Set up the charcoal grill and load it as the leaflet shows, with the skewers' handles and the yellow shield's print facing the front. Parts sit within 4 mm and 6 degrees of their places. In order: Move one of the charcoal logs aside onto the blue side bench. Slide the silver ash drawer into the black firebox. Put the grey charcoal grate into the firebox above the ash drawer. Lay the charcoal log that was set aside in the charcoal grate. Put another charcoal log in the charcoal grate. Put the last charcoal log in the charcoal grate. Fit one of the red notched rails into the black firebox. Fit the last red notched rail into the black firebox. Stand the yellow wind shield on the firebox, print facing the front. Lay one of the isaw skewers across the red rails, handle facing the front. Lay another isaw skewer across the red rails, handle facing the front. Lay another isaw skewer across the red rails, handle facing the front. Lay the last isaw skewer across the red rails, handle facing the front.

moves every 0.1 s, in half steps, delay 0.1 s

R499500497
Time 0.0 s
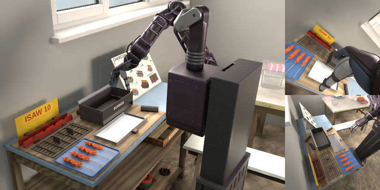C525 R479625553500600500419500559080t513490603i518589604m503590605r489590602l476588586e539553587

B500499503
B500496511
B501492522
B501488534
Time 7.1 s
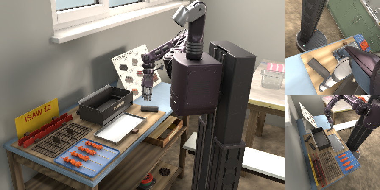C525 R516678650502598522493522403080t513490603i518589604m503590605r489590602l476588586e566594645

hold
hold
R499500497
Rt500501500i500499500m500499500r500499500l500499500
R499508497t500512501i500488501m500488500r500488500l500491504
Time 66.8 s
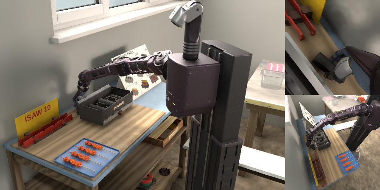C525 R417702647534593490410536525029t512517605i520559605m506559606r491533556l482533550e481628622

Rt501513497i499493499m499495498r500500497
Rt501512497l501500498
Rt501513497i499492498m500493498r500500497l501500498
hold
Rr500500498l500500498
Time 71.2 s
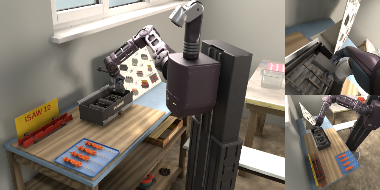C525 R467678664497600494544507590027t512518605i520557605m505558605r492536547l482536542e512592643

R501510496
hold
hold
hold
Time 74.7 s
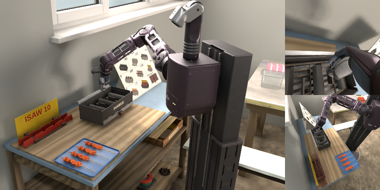C525 R447672649505599489464512593014t513527604i520554605m506553605r492534555l482533550e512591642

R425498423503444503500t500504499i500497499m500498499r500500499
R422504414505452504500t501507498i499496499m500497499r500500497l501500498
R422508407506464506500t500499500i500501500m500500501r500501500l500500501
R423512405507474509500t500501500i500499500m500499500r500501500l501500500
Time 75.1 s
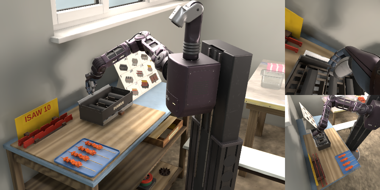C525 R432672634506600493433509574005t513532602i519550604m506550604r492534553l482533548e506599641

R423514403509482511500t499494502i501502501m500502501r500500502l500500501
R426516402509484510500l500500501
R427514405507486509500m500502501e437572450
R425514404507486511500
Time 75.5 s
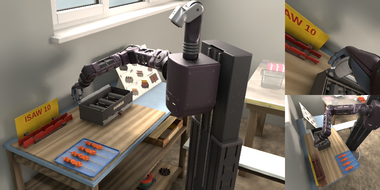C525 R416675615501600500423501564012t513527604i520552605m506552605r492534555l482533550e494615635

R425514404507486511500
R429516405507486511500
R430516408507484511500
R433514411507486511500
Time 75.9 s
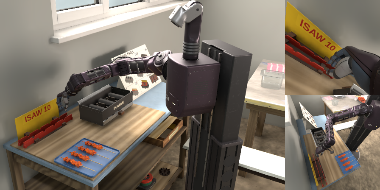C525 R401678597494600504418493556013t512527604i520552605m506552605r492534555l482533550e481628622

R442512425505488510500
R455508440504490508500
R476504466502494505500
hold
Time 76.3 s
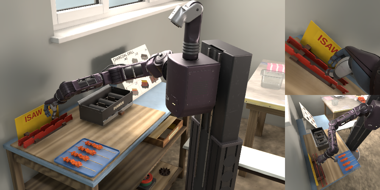C525 R390681583489599507414487549013t512527604i520552605m506552605r492534555l482533550e472634608

hold
hold
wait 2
R504498499
hold
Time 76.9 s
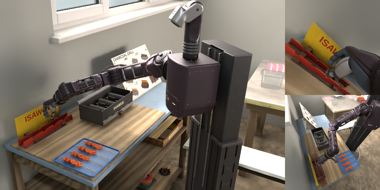C525 R389681583488599507414486549013t512527604i520552605m506552605r492534555l482533550e472635607

hold
hold
hold
Re495480507
Re490466509
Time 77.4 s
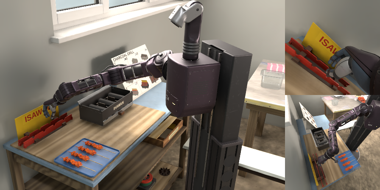C525 R390681583488599507414486549013t512527604i520552605m506552605r492534555l482533550e472635607

R502498501e489460509
Re488462504
Re492462506
Re490460503
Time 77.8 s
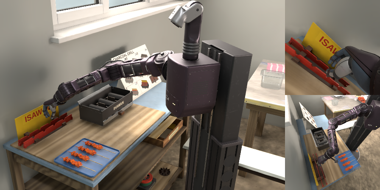C525 R390681583488599507414486549013t512527604i520552605m506552605r492534555l482533550e470628608

Re491462501
Re492466499
hold
hold
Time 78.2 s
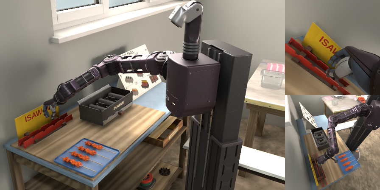C525 R390681583488599507414486549013t512527604i520552605m506552605r492534555l482533550e467620608

hold
R499524504
R493548508
R490566509
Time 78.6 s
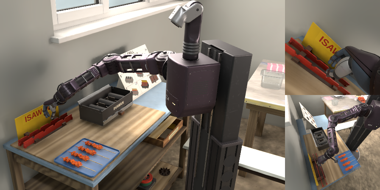C525 R390682583488599507414486549013t512527604i520552605m506552605r492534555l482533550e467620608

R489566507
R494558506
R497542503t500505500i500496500m500495500
R500524500
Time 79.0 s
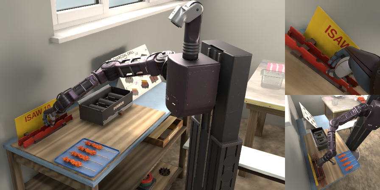C525 R387695585488599507414486549013t512527604i520552605m506552605r492534555l482533550e466627603

R501510498t500505500i500495500m500494500
Rt500504500i500495500m500494500
Rt500499500i500495500m500494500
Ri499495500m500498500
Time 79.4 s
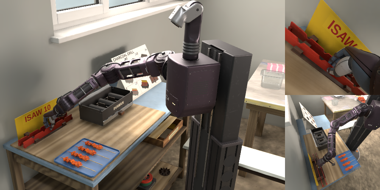C525 R387699585488599507414486549003t512531605i520547605m506546606r492534555l482533550e466629601

Rt501506498i499499499m499498498l500500499
Rt501512496i499499498m499497497r500500498l500500498
R503488499t501513496i499499498l501500498e497488503
R503470499t501510497i499497499m500496498r500500497l501500498
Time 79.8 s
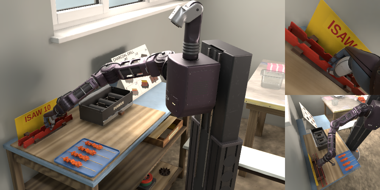C525 R387699585488599507414486549001t512531604i520545605m505545605r492534555l482533549e466629601

R507442498i499496499m500495498l501500498
R517416493r500500498
R527396490r500500498l500500498
R532386492
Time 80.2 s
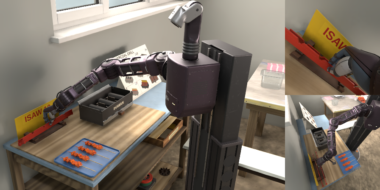C525 R388689585488599507414486549000t513533604i520546605m506545605r492534552l483533547e467623606

R543394511r500500498l500500498e524446553
R556412541499500497500
R567442570r500500498l500501498
R573470589
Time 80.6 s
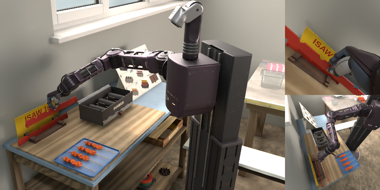C525 R396669587488599507414486549000t513533604i520546605m506545605r492533550l482533545e472614617

R574490598
R571498599t500509497r499501499l500501499
R571500601499500497500
R571500599
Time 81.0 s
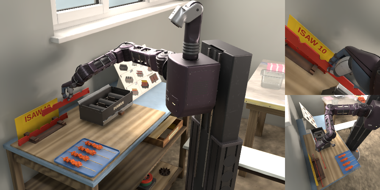C525 R410666606488599506414487549000t513533604i520546605m506545605r492534548l482534543e488610632

R571500599
R570500598r500501499l500501500
R570502598
R570502598
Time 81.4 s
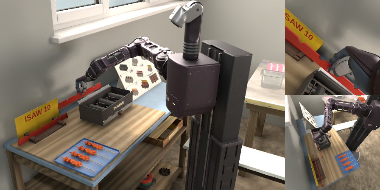C525 R424666626489599505414488549000t512533604i520546605m506545605r491534548l482535543e507605642

R566502595499500497500e585478517
R562504589e574482511
R549510572e555492506
R533522545e525494502
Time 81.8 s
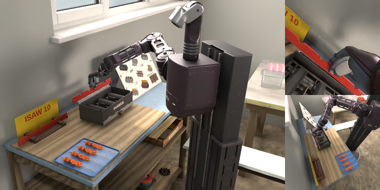C525 R437667645490599505413489549000t512533604i520546605m506545605r491535547l482535543e524601646

R516524520e508500501
R506514506
R500502500
hold
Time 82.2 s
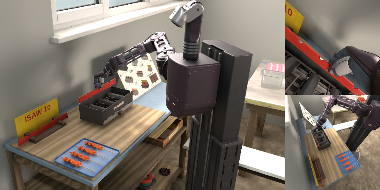C525 R442671652490599505413489549000t512533604i520546605m506545605r491535547l482535543e527600646

hold
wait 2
R498498495
hold
hold
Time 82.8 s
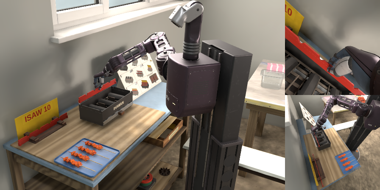C525 R442671652490599505413489549000t512533604i520546605m506545605r491535547l482535543e527600646

R499498497
hold
Rt499508497m499495497r500501500
R501504498501498503500
R500516500501496504500
R500522500501494504500
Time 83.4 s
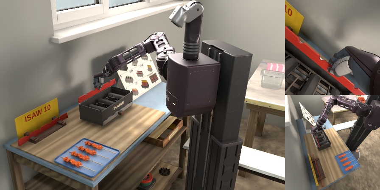C525 R442671652490599505413489549000t512532604i520545605m505545605r491536547l482535543e527600646

R499518497
R499512497
R498508499
R498506499
